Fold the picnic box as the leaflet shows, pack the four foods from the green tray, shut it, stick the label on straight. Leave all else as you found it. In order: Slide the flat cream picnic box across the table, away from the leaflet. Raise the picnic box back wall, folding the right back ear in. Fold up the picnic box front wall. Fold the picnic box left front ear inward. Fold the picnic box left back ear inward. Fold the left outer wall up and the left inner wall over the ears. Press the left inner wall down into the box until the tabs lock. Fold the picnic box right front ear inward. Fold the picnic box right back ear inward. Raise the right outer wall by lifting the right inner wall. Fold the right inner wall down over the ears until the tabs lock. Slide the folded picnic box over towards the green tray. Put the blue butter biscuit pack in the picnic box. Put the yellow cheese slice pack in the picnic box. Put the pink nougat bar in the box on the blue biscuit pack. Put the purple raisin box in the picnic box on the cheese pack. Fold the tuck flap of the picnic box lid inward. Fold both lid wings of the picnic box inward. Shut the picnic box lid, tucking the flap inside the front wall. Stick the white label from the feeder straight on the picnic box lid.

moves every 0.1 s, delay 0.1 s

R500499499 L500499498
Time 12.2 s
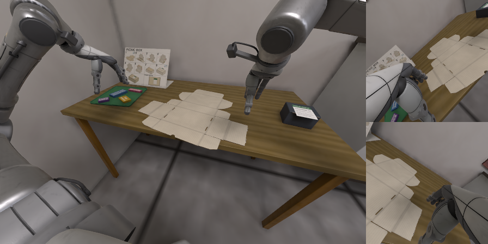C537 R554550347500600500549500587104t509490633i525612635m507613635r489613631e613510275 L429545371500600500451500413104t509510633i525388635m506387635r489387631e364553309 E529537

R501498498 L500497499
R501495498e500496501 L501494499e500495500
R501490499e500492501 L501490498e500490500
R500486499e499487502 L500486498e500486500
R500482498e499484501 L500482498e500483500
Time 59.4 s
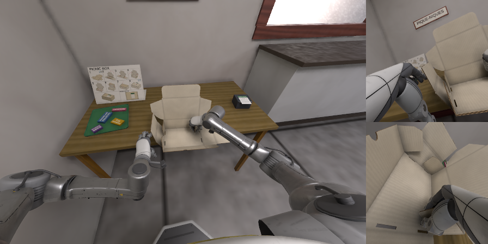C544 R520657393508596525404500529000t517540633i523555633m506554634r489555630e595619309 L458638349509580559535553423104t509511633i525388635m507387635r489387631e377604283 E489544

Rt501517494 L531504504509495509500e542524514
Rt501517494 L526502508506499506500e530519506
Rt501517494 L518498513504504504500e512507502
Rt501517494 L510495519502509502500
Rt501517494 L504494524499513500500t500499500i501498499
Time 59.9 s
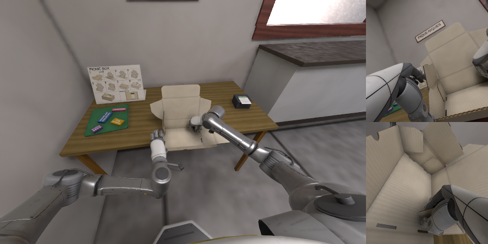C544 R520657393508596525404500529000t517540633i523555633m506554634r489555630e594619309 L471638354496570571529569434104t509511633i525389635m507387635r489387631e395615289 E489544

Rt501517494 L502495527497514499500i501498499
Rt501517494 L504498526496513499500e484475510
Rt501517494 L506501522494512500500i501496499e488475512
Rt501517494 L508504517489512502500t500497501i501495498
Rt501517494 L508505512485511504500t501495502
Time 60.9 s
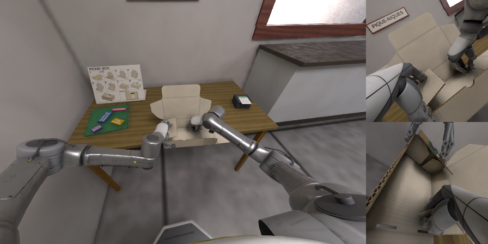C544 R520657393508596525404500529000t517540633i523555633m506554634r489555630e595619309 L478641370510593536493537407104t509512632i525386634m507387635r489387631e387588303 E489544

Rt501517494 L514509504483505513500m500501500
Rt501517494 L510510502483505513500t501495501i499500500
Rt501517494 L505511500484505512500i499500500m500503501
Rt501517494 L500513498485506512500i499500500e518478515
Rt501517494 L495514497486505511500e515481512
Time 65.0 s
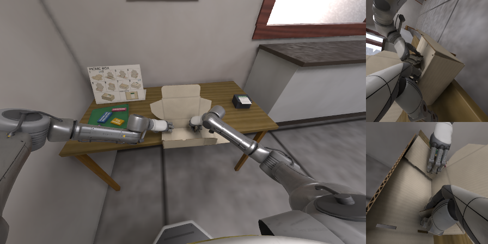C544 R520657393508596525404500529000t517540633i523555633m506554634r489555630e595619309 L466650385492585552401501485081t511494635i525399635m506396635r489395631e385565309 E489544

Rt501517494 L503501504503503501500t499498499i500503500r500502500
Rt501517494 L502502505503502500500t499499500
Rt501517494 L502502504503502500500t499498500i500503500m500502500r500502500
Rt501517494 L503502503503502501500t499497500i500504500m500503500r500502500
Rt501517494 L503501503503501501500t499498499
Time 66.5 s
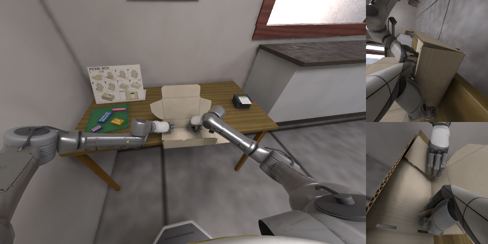C544 R520657393508596525404500529000t517540633i523555633m506554634r489555630e595619309 L469652390494574567400500492055t513482634i525411635m506409635r489403631e385578305 E489544

Rt501517494 L499500501t500495499i499507500m500504500r500502500
Rt501517494 L499500501501500500500t500495499i499508500m500504500r500502500
Rt501517494 L499499500501500500500t500494499i499508500m500504500
Rt501517494 L498499500t500493499i500509499m500504499r500502500
Rt501517494 Lt500493499i500509499m500504500r500502500
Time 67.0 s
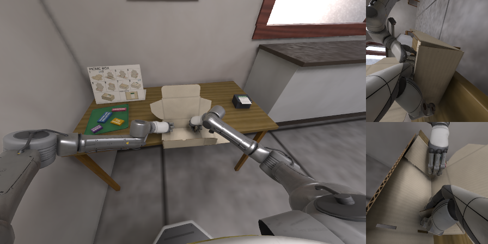C544 R520657393508596525404500529000t517540633i523555633m506554634r489555630e595619308 L468651390495572569400501492042t515475633i524417636m506416635r489406631e384580304 E489544

Rt501517494 Lt500493499i500509499m500504500r500503500
Rt501517494 Lt500493499i499510499m500504500
Rt501517494 L499500500t500493498i499510498m500505499r500503500
Rt501517494 Lt500493498i499510498m500505499
Rt501517494 Lt500492498i500510498m500505499r500503500
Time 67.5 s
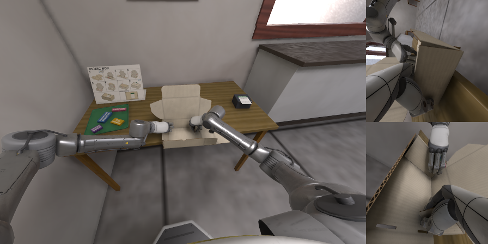C544 R520657393508596525404500529000t517540633i523555633m506554634r489555630e595619308 L468651390495572569400501492024t516464632i524425635m506423635r489409631e384580304 E489544

Rt501517494 Lt499492498r500503500
Rt501517494 Lt499491498i499511498m500503500
Rt501517494 L501500500501500501500t500489497i499512497m500503500r500503500
Rt501517494 Lt500488496i499514496m500504499r500503500
Rt501517494 L501500501500500500500t500486495i499515496r500503500
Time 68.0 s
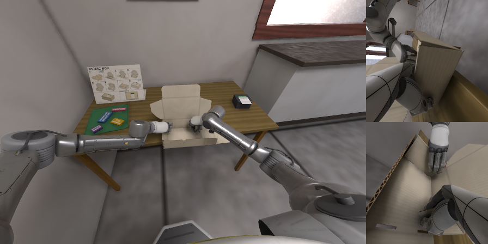C544 R520657393508596525404500529000t517540633i523555633m506554634r489555630e595619308 L467651390494572569400500491019t517462632i525426635m506428634r489413631e384580303 E489544

Rt501517494 Lt500485495i498515496m500503499r500503500
Rt501517494 Lt500483494i498516496r500503500
Rt501517494 L501499501t501482494m500503500r500503500
Rt501517494 Lt501481493i498517495m500504499r500503500
Rt501517494 L501499501t501479492i498518495m500505499r499504500
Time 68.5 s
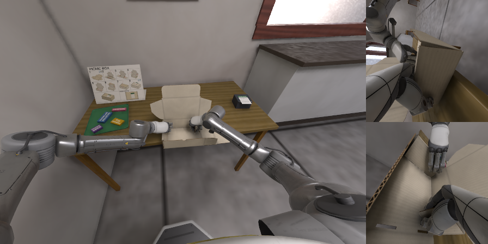C544 R520657393508596525404500529000t517540633i523555633m506554634r489555630e595619309 L468651390494572569400501491017t517462632i525428635m506430634r489418631e384580303 E489544

Rt501517494 Lt501478491i498519494r499504500
Rt501517494 Lt501477491m500505499r500504500
Rt501517494 L502499500t502475490i498519494m500505499r500504499
Rt501517494 Lt502474489m500506498r500504499
Rt501517494 Lt502473488i498518494m500506498r500503500
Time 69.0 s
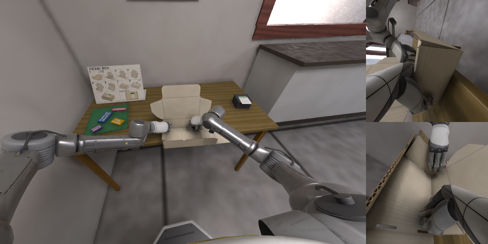C544 R520657393508596525404500529000t517540633i523555633m506554633r489555630e595619308 L467651390494572569400500491011t517460632i524432635m506433634r489425631e384580303 E489544

Rt501517494 Lt502472487i498517494m500506498r500502500
Rt501517494 Lt502472486i498516494m500506498r500503500
Rt501517494 Lt502471485i498515494m500505498r500503500
Rt501517494 Lt502471485m500506498r500503500
Rt501517494 L504498500t502471485r500503500
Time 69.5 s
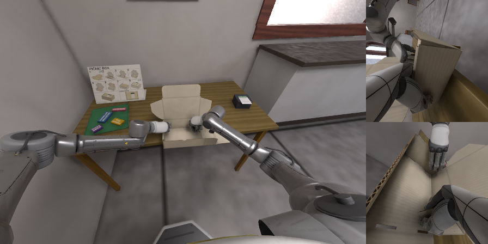C544 R520657393508596525404500530000t517540633i523554633m506554633r489555630e595619308 L467651390494572569400500491004t518457632i524438634m507437633r489429630e384580303 E489544

Rt501517494 Lt502471485i499515494r500503500
Rt501517494 L503497500t501471485r500503500
Rt501517494 Lt501471485r500503499
Rt501517494 L502497500t501471486r500503499
Rt501517494 L502497500t501471486
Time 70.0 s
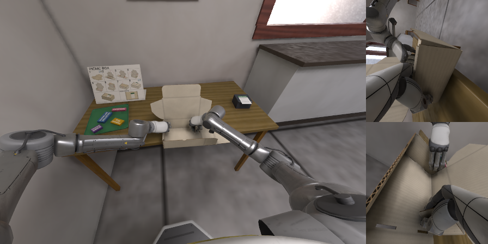C544 R520657393508596525404500530000t517540633i523554633m506554633r489555630e595619308 L467650390494572569400500491004t518457632i524437634m507436634r489434630e383580303 E489544

Rt501517494 L502497500t501472486r500501500
Rt501517494 Lt501472485
Rt501517494 L502498500t501472485r500502500
Rt501517494 Lt500472485
Rt501517494 Lt500472486m499507497
Rt501517494 Lt500472486r500503499
Rt501517494 L502499500t499477489i498513495m499505498r500502500
Rt501517494 L502500500t498483493i499510497m500504499r500501500
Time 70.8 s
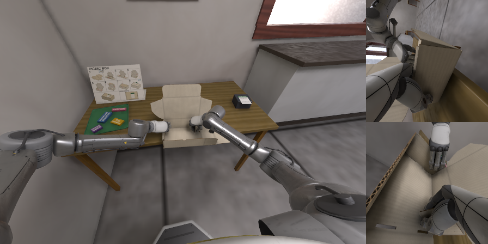C544 R520657393508596525404500530000t517540633i523554633m506554633r489555630e595619308 L467650390494572569400500492004t518456632i524437635m506436634r489435630e383579303 E489544

Rt501517494 L502502500t497487494i499507497m500502499
Rt501517494 L502505500t497489495i499506498
Rt501517494 L501506500t496490496i499504498m500501499
Rt501517494 L501508500t496491497i500503499
Rt501517494 L501511500t496491497m500500501
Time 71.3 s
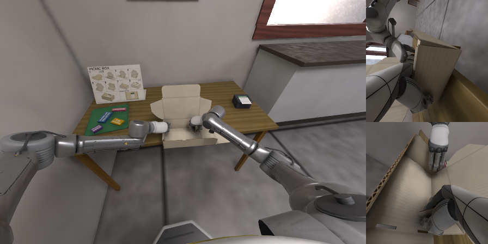C544 R520657393508596525404500530000t517540633i523555633m506554633r489555630e595619309 L467651390494571570400501492005t517458632i524437634m507436634r489436630e383581303 E489544

Rt501517494 L501513500t496491497i500503500r500499500
Rt501517494 L501513500t496491497m500501500
Rt501517494 L501514500t496490497
Rt501517494 L500516500t500491498i499506498
Rt501517494 L500519500t500491498m500501500
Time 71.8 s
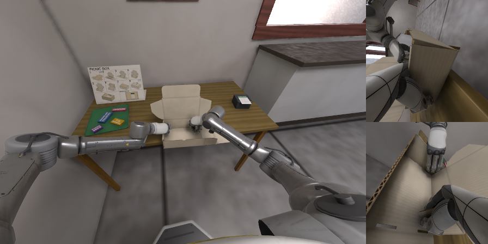C544 R520657393508596525404500530000t517540633i523555633m506554634r489555630e595619309 L467654390495573568400501491006t517459633i525438635m507436634r489435630e384583304 E489544

Rt501517494 L500520501t500491497
Rt501517494 L499520501t501490497
Rt501517494 L499519501t501490497
Rt501517494 Lt501490497
Rt501517494 Lt501490497
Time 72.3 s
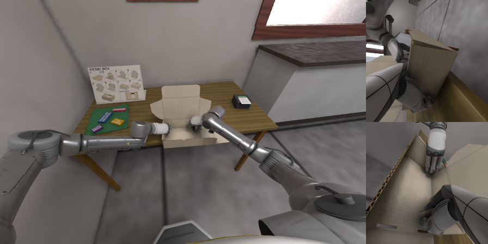C544 R520657394508596526404500530000t517540633i523555633m506554634r489555630e594619310 L467655390494575566400500490006t517461634i524439634m507437634r489435630e385581306 E489544

Rt501517494 Lt501490497
Rt501517494 Lt501490497
Rt501517494 Lt500494498i500502499
Rt501517494 L498515502t500499500i500501500
Rt501517494 L498512502t500501500i500499500m500499500
Rt501517494 L498508502505502500500r500499500
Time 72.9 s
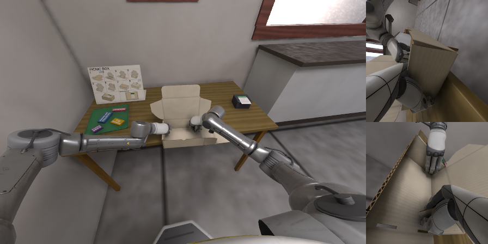C544 R520657394508596526404500529000t517540633i523555633m506554634r489555630e594619310 L467655390493576565401500490008t517462634i524439635m507437634r489435630e385580306 E489544

Rt501517494 L498504502t500501500i500499500m500498500r500498500
Rt501517494 L498499502505501500500i500499500m500498500r500498500
Rt501517494 L498494501503501500500t499504500i500496500m500496500r500495500
Rt501517494 L499490500501501499500t499507500i500493500m500494500r500494500
Rt501517493 L501485498498501499500i500492500m500495501r500496501
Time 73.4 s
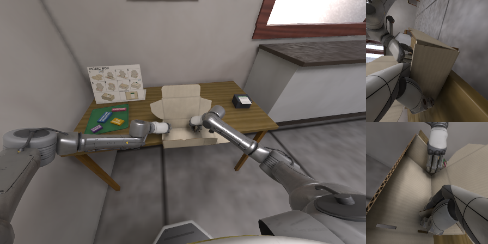C544 R520657393508596525404500529000t517540633i523555633m506554634r489555630e595619309 L467653389494575566400500491015t516465634i524434635m507433634r489430630e385579305 E489544

Rt501517493 L502479495493500499500i500495501
Rt501517493 L501474493489500499500t500502500
Rt501517494 L502472491487500499500m500499500
Rt501517494 L502473492486499499500
Rt501517494 L504477493486496499500
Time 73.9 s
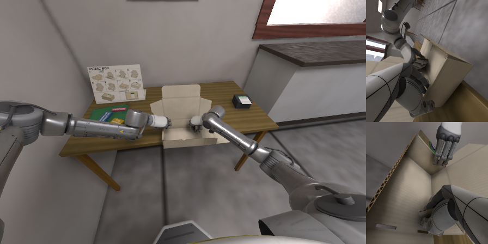C544 R520657393508596525404500530000t517540633i523554633m506554633r489555630e595619308 L468640385496585553400501491026t515470634i524428636m507429635r489428631e385558310 E489544

Rt501517494 L507483495486492499500t499503500i500497500m500497500r500497500
Rt501517494 L510491498487489499500t499506500i500494500m500494500r500494500
Rt501517494 L512495500488486499500t499506500i500494500m500494500r500494500
Rt501517494 L513498501489485499500e524483510
Rt501517494 L514499501490484499500e525486510
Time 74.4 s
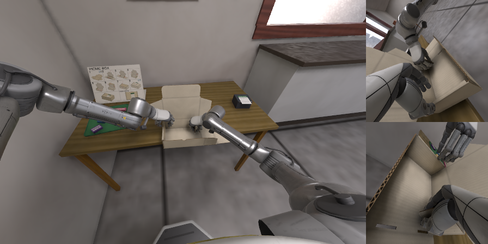C544 R520657393508596525404500530000t517540633i523554633m506554633r489555630e595619308 L472634382491595530404500472038t514476634i524422636m507422635r489422631e395537316 E489544

Rt501517494 L514500501490484499500t500501500
Rt501517494 L514500501490484499500
Rt501517494 L513500501489485498500
Rt501517494 L513500501489485498500
Rt501517494 L513500501490485499500
